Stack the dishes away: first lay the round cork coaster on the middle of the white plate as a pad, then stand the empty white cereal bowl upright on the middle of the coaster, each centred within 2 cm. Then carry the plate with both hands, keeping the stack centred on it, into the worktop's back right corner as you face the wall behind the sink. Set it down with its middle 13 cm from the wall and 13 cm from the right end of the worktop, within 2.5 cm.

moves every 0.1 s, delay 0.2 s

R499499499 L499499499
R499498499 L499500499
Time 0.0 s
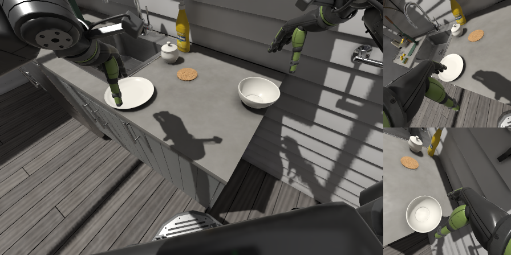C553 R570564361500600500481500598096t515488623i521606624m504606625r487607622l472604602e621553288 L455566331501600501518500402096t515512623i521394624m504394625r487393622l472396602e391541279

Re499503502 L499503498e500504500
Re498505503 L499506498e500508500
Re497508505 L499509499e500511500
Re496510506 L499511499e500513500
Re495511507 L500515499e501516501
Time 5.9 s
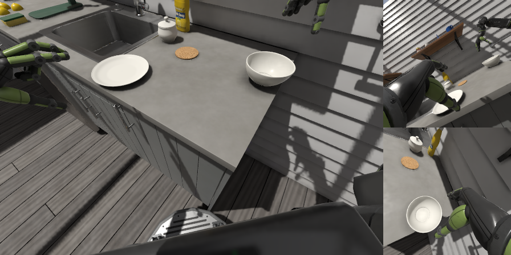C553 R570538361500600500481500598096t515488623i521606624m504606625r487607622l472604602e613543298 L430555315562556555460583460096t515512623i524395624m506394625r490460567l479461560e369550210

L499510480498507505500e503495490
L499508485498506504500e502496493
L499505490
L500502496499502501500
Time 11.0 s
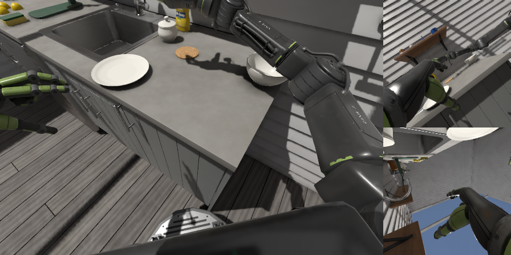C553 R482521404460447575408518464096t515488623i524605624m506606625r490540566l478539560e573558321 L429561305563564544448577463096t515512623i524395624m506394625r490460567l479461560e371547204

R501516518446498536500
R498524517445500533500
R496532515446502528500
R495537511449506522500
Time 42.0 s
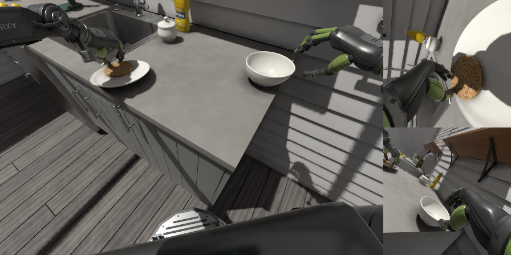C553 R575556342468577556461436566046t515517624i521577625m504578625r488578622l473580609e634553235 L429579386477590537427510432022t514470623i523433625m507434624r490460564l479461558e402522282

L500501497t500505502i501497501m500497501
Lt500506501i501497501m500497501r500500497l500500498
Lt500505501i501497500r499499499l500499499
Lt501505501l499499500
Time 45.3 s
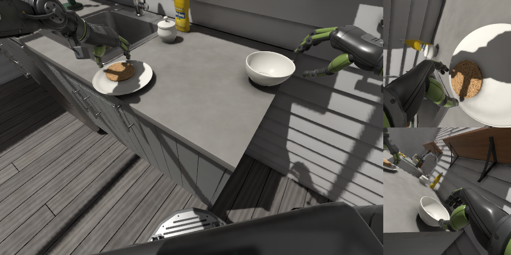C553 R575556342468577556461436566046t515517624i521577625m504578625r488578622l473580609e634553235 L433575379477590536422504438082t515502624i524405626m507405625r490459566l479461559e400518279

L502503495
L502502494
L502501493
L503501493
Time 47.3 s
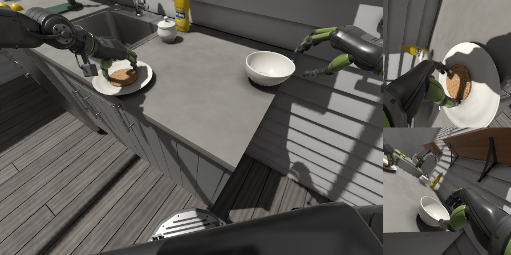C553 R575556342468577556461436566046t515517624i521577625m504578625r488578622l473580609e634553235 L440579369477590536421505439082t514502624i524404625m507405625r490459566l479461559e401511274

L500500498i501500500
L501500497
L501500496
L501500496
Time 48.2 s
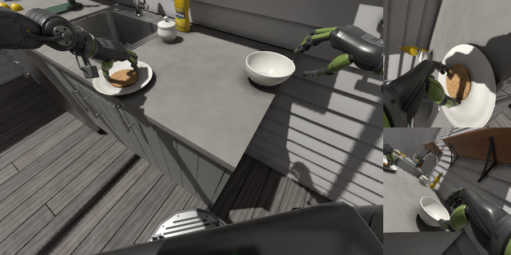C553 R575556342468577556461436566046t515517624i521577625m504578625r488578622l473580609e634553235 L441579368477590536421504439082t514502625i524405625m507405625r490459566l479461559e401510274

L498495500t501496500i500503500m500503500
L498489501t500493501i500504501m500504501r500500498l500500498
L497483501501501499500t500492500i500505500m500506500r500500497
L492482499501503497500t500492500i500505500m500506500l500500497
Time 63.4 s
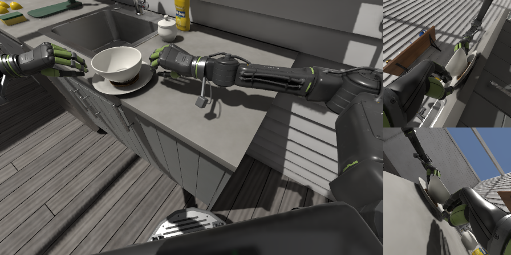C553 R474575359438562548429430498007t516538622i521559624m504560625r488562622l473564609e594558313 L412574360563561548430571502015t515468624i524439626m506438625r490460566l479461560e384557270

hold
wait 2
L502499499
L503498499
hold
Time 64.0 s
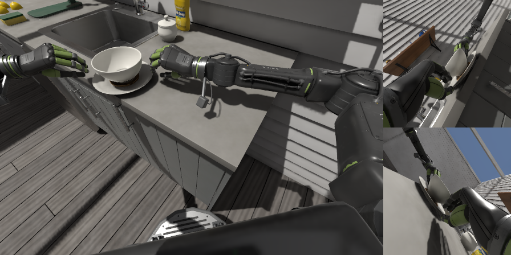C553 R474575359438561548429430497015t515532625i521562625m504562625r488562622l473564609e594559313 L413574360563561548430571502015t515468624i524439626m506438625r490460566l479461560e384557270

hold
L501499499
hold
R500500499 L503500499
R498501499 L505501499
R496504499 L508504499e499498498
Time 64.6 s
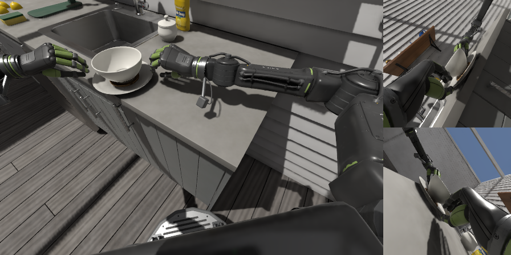C553 R474576359438561548429430497015t515532625i521562625m504562625r488562622l473564609e594559313 L413574360563561548430571502015t515468624i524439626m506438625r490460566l479461560e384558270

R493507499 L511507498500499500500e497499495
R492508499 L512508498e498503495
R492507500 L510508499501499500500e499504497
R493509500 L509509499e500506499
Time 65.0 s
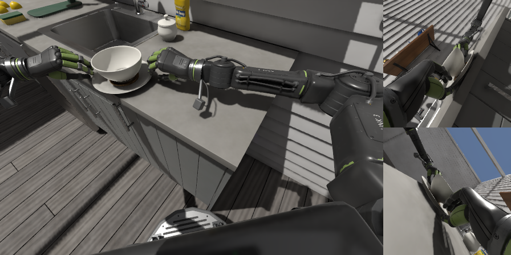C553 R471578359437561548429430497015t515532625i521562625m504562625r488562622l473564609e591562314 L417577360563561548430571501015t515468624i524439626m506438625r490460566l479461560e382558268

R492506499t501499500 L509505500
R492505500 L509504500
R492504501t503495501 L508503500
R492503500 L508501500t501505501
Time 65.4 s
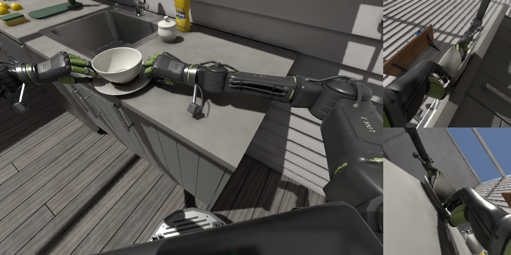C553 R467581359437561548429430497010t513536623i521562625m504562625r488562622l473564609e587565315 L420580360562561549430571501011t514465623i524439626m506438625r490460566l479461560e382560268

R494502500t504492502 L508501500
R495503499t504492502m500504501 Lt502506501m501496501
R495503499t504491502m500506502 Lt503505502m501494502
Rt504491502m500508503 Lt503506502m501493503
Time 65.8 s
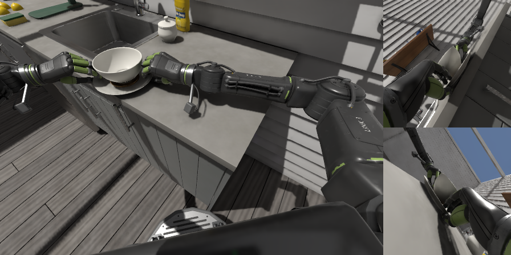C553 R466581360437561549430429497008t514535623i521562625m504556623r488562622l473564609e586566316 L421579361562560550430571501010t514466624i524439626m506443624r490460566l479461560e382560268

Rt504490502m500509503 Lm501492503
Rt505490503m501510503 Lm501491503
Rt505489503m501511503 Lt503507502m502490503
Rm501512503 Lm502489503
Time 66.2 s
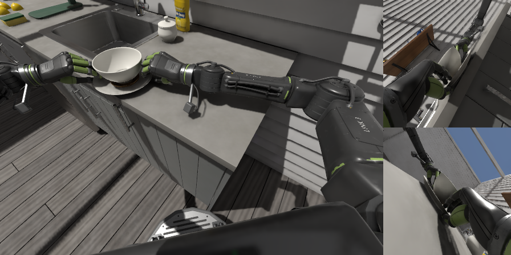C553 R466581360437560549430429498009t514535623i521562625m504557624r488562622l473564609e586566316 L421579361563560550430572501010t514466624i524439626m506443624r490460566l479461560e382560268

R496503498t505488503m500513504 Lt503508502m502488503
Rt504487503 L506501500t503509502m501487503
R497503497t501499502i500495500m500500502r500495500l500495500 L506501500t501498501i500506500m500500502
Rt500502501m500497501 L506502500t501497501m500502502
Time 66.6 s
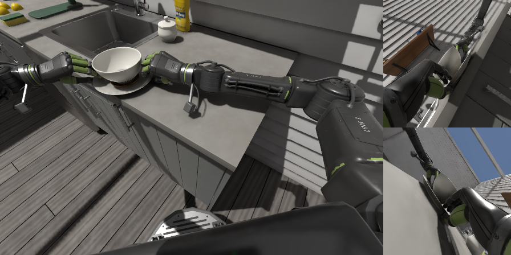C553 R466580360437560549430429498010t516535624i521562625m504559625r488562622l473564609e586566316 L421579361563560550430572501010t515465624i524439626m507442624r490460566l479461560e382560268

R498504497t500503500i500494500m500496500r500495500 L505503500t500501500i500507499m500503501
R499503499t501502500i500494500m500495500r500495500l500495500 L503503500i500507500m500505500
R500502499t502498500i500494500m500495500r500495500 Lt502492498i499505499m500505498
Rt503514495i499491496m500496498r500494500l500493500 Lt504474490i497512495m499511494r500500497l500500498
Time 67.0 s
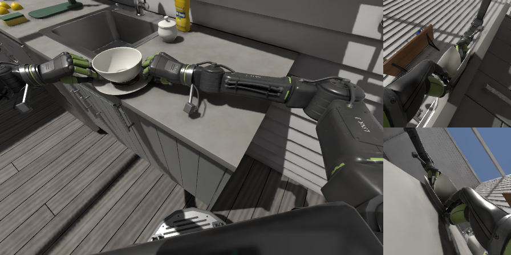C553 R466581360437561548429429497002t513539624i521557626m504555625r488556622l473559609e586566316 L421580361563560549430571501003t514463624i524445626m506445626r490460566l479461560e382560268

R501501500t506531484i499483491m500493495 L502501500t507459478i495519489m498517489
R501500500t508543473i498476486m501491493 L502499500t508457473i494523487m498517488r500500497l501500497
R501496499t507540475 L502496499t508457474i495524488m498519488r500500497l501499497
R500492498i497475487m501490494r500499500 L502492499i496522489r500500497
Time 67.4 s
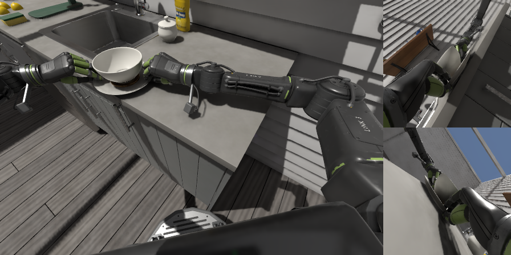C553 R466581360437561548429429498000t515541623i523556625m504553624r488551622l473552609e586565315 L421580361563561549430571501000t514460624i522446625m506448624r490460563l479461558e382560268

R500488498 L503488499t507457473r500500497l501500498
R501486498m500490495 L503486499m498517489r500500497l500500498
R501488498 L503488498
R500491498 L502490499r500499497l500500498
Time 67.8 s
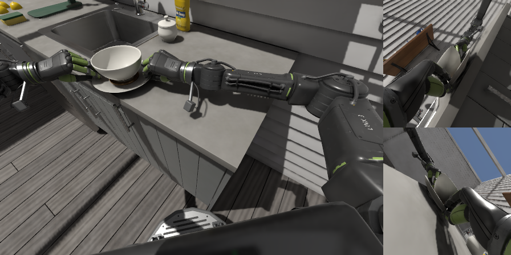C554 R466578359437561548429430498000t515542623i520555625m504553624r488550622l473552609e587562315 L421577360562561549430571501000t515461624i523447625m506450624r490460560l479460555e382559267

R500493498 L502492499
Ll500499498
hold
Lt505456473r499499499
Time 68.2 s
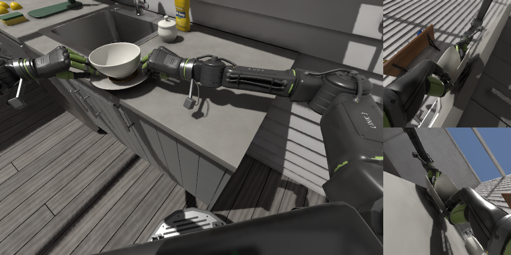C554 R466577359437562548429430498000t515541623i520555625m504553624r488550622l473552609e587561316 L421576360562561549430571501000t515461624i524447625m507450624r491459557l479459552e382558267

hold
R502495499 L504496499
R504494499 L506495500i495521489r500499499l500499499
R508493500 L510493501
R513492501 L515491502
R519491503 L521491503
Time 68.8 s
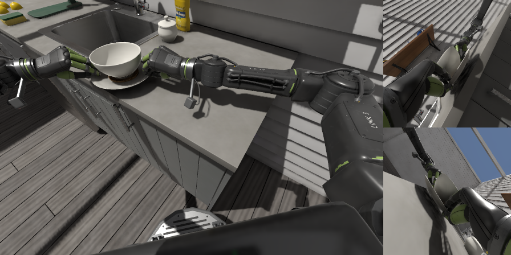C554 R467576360438562548429430498000t515542623i520556625m504553624r488550622l473552609e588560315 L422575361562561549430571501000t515461624i523447625m507450624r490458556l478458551e382558267

R525491504t505539476 L528491504
R531491505 L533491506
R535492506 L537492507
R538494506 L540493507t504456473m498516490
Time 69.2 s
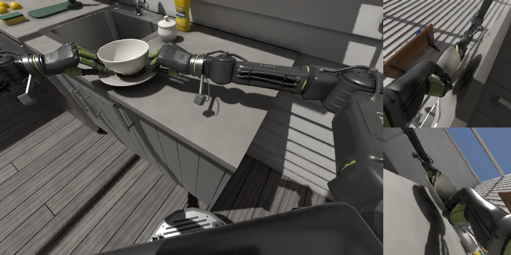C554 R476574362438561548429430498000t514542623i520556625m504553624r488550622l473552609e596556312 L431573363562561549430571501000t515461624i523447625m507450624r490457556l478458551e383557269

R540495507 L542495507
R541496507 L543496508
R542496508 L543497508
R542496508 L543497508
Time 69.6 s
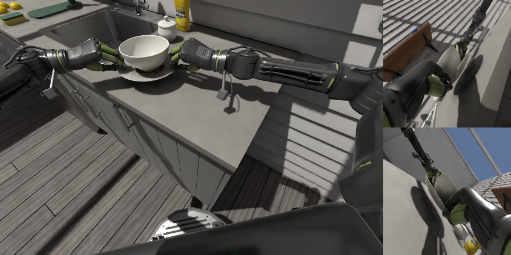C554 R492573365437561548429430498000t514542623i520556625m504553624r488550622l473552609e606552304 L448572366562561549430571501000t514461624i523447625m506450624r490457556l478458551e387558274

R541496508500500500500 L543497508
R541496507 L542497508
R541496507 L542497508
R541496507 L542497508
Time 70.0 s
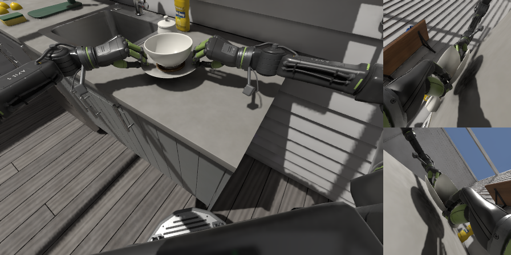C554 R510573369437561548429429498000t514542623i520556625m504553624r488550622l473552609e614550297 L466572371563561549430571501000t514461624i523447625m506450624r490457556l478458551e394558281

R541496507 L542497508
R540496508t504538476i499474486 L541497508
R540496508 L541497508
R540496507 L541498508
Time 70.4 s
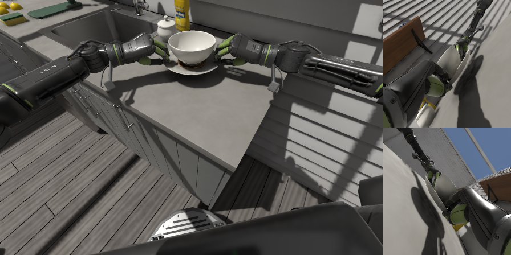C554 R528573373437561548429429498000t514542623i520556625m504553624r488550622l473552609e618549291 L484572375563561548430571501000t514461624i523447625m506450624r490457556l478458551e403558289

R540496507 L541498508
R540496507 L541497508
R540496507 L541497508
R540496507 L540497508
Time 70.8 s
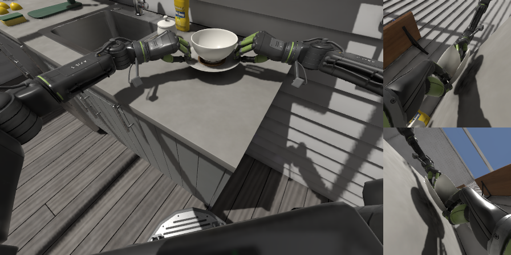C554 R546573378437561548429429498000t514542623i521555625m504553624r488550622l473552609e620549288 L502572379563561548430571501000t514461624i523447625m506449624r490457556l478458551e416558296

R539496507 L539498507
R537497507 L537499507
R534498506 L534500506
R530500505 L530502505
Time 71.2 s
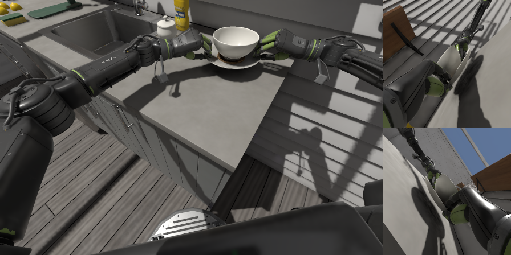C554 R564573381437561548429429498000t514542623i521556625m504553624r488550622l473552609e620550288 L519572383563561548430571501000t514461624i523447625m506449624r490457556l478458551e432558301

R526502504 L527503504t504457473
R522503503 L522504504
R518504502 L518505503
R515504502 L515506502
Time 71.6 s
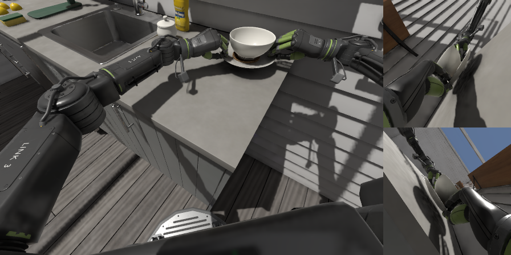C554 R577576384437561548429429498000t514542623i521556625m504553624r488550622l473552609e617552292 L533574386563561548430571501000t514461624i523447625m506449624r490457556l478458551e447559302

R512504502 L512505501
R509503501t503538477m500491496 L509504500501499501500
R507503501500501499500 L507503500501497501500
R506501502500503499500 L506502501501495501500
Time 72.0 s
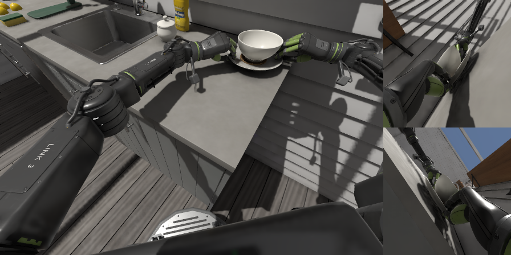C554 R584579386437561548430429498000t514542623i521556625m504553624r488550622l473552609e613554296 L539578388563561548430571501000t514461624i523447625m506449624r490457556l478458551e457561301

R505500503500505499500 L506501502500494501500
R506499505500506499500 L507499503500492501500
R506498506501507500500 L507499504501491501500
R506497506501508500500 L507498504501490501500
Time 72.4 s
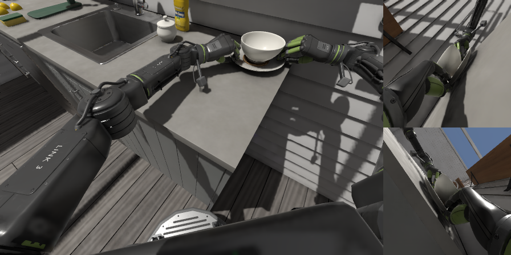C554 R587581388440561551429429502000t513542623i520556625m503553625r488550622l473552609e613555296 L542580390559561553430571495000t514461624i523447625m506449624r490457556l478458551e459561301

R506497506500508499500 L507498504500490501500
R505496506500507499500 L505498504500491501500
R504497505501506499500 L504498503501492501500t505456473i495519490
R503497503501504500500 L502498502501494501500
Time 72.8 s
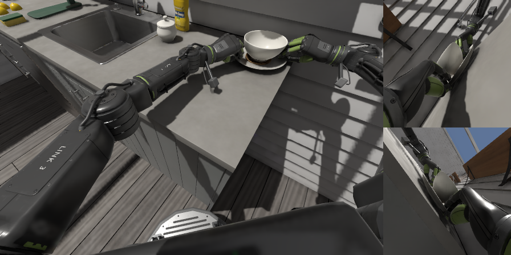C554 R590581392446561558430429510000t513541623i520555625m503553625r488550622l473552609e614555294 L546580393550562561431571486000t513461624i523448625m506449624r490457556l478458551e462562300

R502497500500503500500m502490494 L501498500500496501500
R501497499500502499500 L500498499500497501500
Li494518491
L498498498
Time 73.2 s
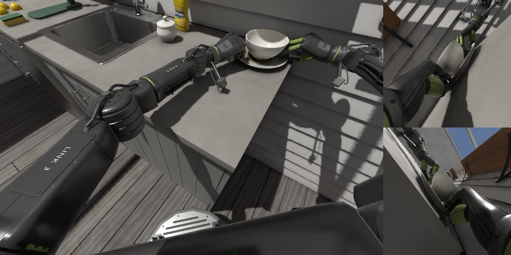C554 R591581394448561560431429513000t513541623i521554625m504554625r488550622l473552609e615555294 L547580395546561564432571481000t513461624i525448625m506449624r490457556l478458551e463562300

hold
R499497498
R499497499 L498498499
R498497500 L497498500
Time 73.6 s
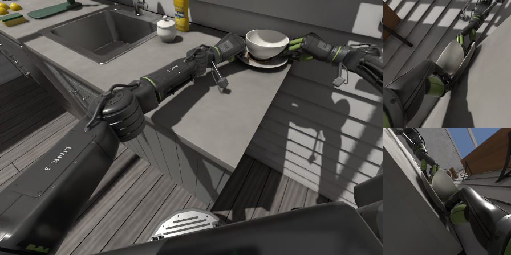C554 R591581394449561561431429513000t513541623i521554625m506554625r488550622l473552609e615555294 L547580395545561565432571480000t513461624i523448625m506448625r490457556l478458551e463562300

R497497501 L496498500
R496497501 L495498501
R496497502 L495498502
R497497501 L496497501
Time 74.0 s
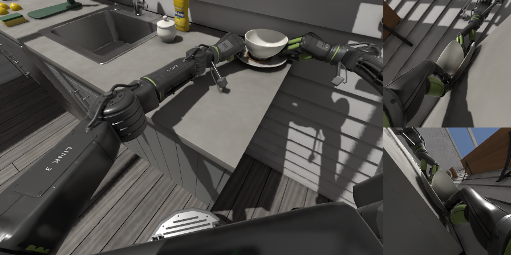C554 R590581396449561560431429513000t513541623i521554625m506554625r488550622l473552609e614555295 L547580396545561565432571480000t513461624i523448625m506448625r490457556l478458551e465562300

R498497500 L497497500
hold
hold
hold
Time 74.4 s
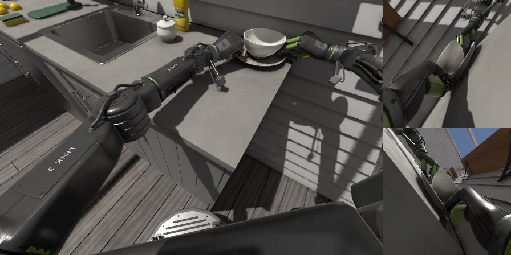C554 R590581397449561560431429513000t513541623i521554625m506554625r488550622l473552609e613555296 L546580397545561565432571480000t513461624i523448625m506448624r490457556l478458551e467561299

R499498498t502521491i499487495m499494497 L498499497500500500500t502476490i498510496m499509495
Rt500501500i500499500m500499500 Lt501500500i500501500m500501500
R500497497t500498500i500502500m500502500r500502500l500502500 Lt500502500i500498500m500498500
R500497497t500497500i500504500m501505500r500505500l500505500 Lt500504500i500496500m501495500
Rt500495499i500507500m500507500r500508500l500510500 L499498497t501505500i500493500m500491500r500501502l500501501
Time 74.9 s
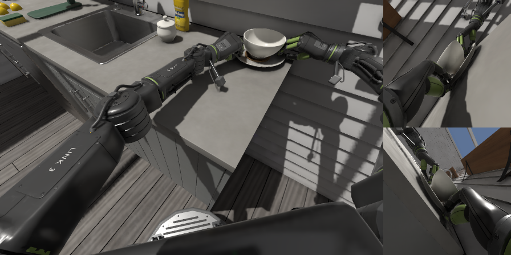C554 R590581397449561561431429513001t513538624i521555625m505554625r488550622l473552609e613555296 L546580397546561564432571481001t513463625i524447625m506448625r490457556l478458551e467562299

Rt501494500i500505500r500508500 Lt502505500i500492500r500503503l501503503
Rt502495500m499505500r500508500l500507500 Lt503505500i500495500m500494501r500502506l500501504
Rt502498501m499505501 Lm501495501r500501504l500501503
Rt502498501m499505501 Lt503505500m501495501r500500503l501501506
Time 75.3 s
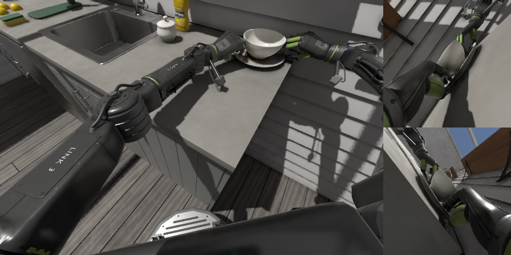C554 R590581397449561561431429513010t513534623i521561625m505558624r488559622l473562609e613555296 L546580398545561565432571480011t513466624i523439625m505442624r490460559l478460553e467561299

R497498498m499505502 L500498496t503505501m501495502r500500502
R498498497t502497502m499505502 L499498495m501495502r500500502
R499497495m499505502 L498497493t502505502m501495502r500500502
R501497493t503496501m499505501 L496497491m501495501r500500502
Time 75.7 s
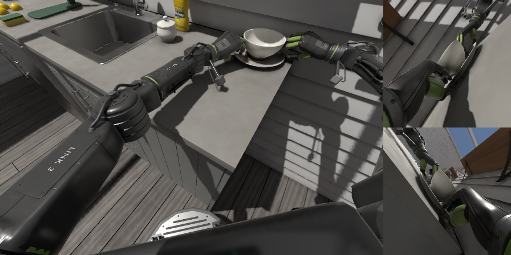C554 R591580397449561561431429513012t514534624i521561625m504560625r488562622l473564609e613555296 L545579397545561565432571480013t515467623i523439625m506440625r490460563l479461559e466561300

R504496491 L493496489r500500502
R506494488 L489494487r500500502
R508492485m501498500 L486491486m499502499
R508488481t499489500i500513501m501509500r500511500l500511500 L484486484t499512499i500487500m499490499
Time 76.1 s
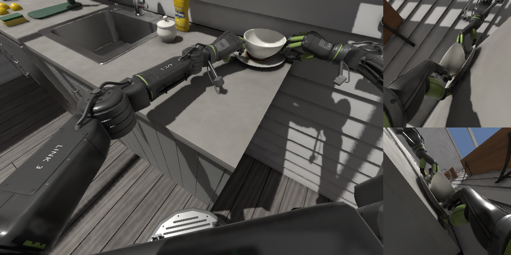C554 R593579393449561561431429513017t517531625i521561625m503565626r488562622l473564609e616554293 L543578393545561565432571480019t516471625i523439625m507435626r490460565l479461559e455561302

R508482478t498488499i500514500m501511499l500512500 L481481482t499511499i500486500
R508477473r500511500l500512500 L476478480500500500500t499508499
R508474468r500506500 L472477477
R508474464m500501500 L468478474
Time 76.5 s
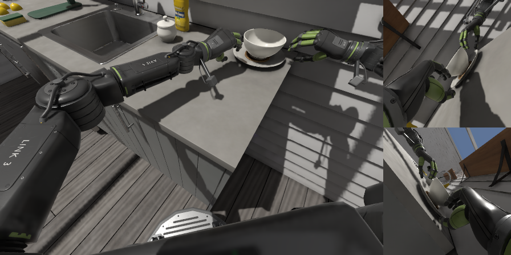C554 R597572384450561561430429513039t515520624i521574625m504574625r487573622l473575609e624551282 L535571386545561565432571480040t516481624i524426625m506426625r490460566l479461559e438554302

R509475461500500501500 L465480471
R509477461 L463483470
R508480464 L462484469
R506485472 L463485471
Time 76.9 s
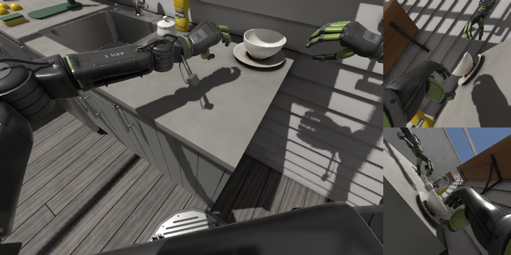C553 R601562368450561561431429514042t515518624i521575625m504575625r487576622l473577609e631551265 L520562374545561565432571480042t515482624i524425625m506425625r490460566l479461559e418545297

R504489481 L467487474
R502494490 L474490479
R501497496 L483493486
L491495492
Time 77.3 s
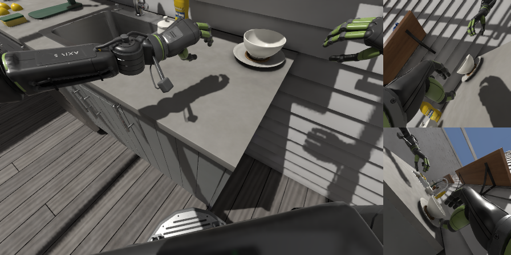C553 R604557360449561561431429513042t515518624i521575625m504575625r487576622l473577609e633552257 L506557363545561565432571481042t515482624i524425625m506425625r490460566l479461559e403539289

hold
R499499499 L499499499
hold
hold
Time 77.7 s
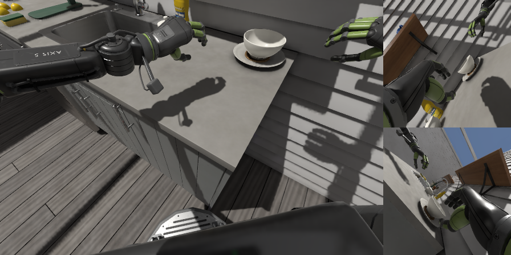C553 R604557360449561561431429513042t515518624i521575625m504575625r487576622l473577609e633552257 L504556361545561565432571481042t515482624i524425625m506425625r490460566l479461559e400538287

hold
hold
R497498499 L498499499
L497499499
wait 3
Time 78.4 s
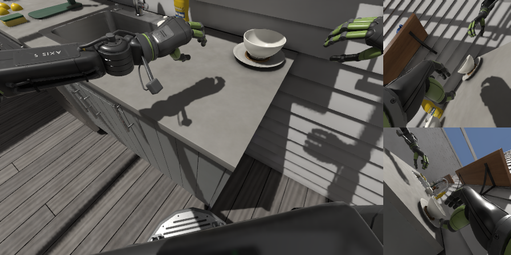C553 R603557360449561561431429513042t515518624i521575625m504575625r487576622l473577609e633552257 L503556361545561565432571481042t515482624i524425625m506425625r490460566l479461559e400538287

hold
hold
hold
hold
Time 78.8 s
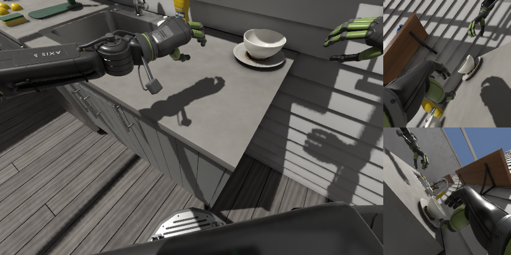C553 R603557360449561561431429513042t515518624i521575625m504575625r487576622l473577609e633552257 L503556361545561565432571481042t515482624i524425625m506425625r490460566l479461559e400538287

hold
hold
hold
hold
